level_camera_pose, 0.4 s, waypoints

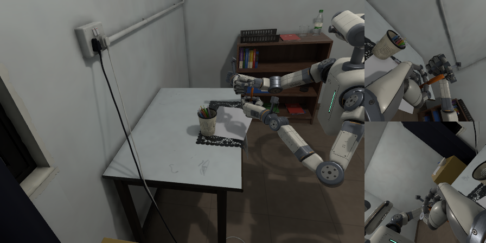R 292 455 991, 71 -11 -70, -71 -5 -71, 0, tips 17 36 106, 20 50 108, 6 45 64, -10 42 57, -22 41 52. L 286 530 1004, 19 -7 98, 98 -7 -20, 0, tips 18 -35 107, 22 -53 107, 6 -45 63, -10 -43 56, -22 -42 51. Camera 1439, -5 53 84, 100 9 0
R573614498571489430429495429000t500500500i500500500m500500500r500500500l500500500 L572633501519493598598493480000t500500500i500500500m500500500r500500500l500500500

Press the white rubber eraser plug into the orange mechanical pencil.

R573611498571489430429495429000t500504498i500496497 Lt503486490i498508496
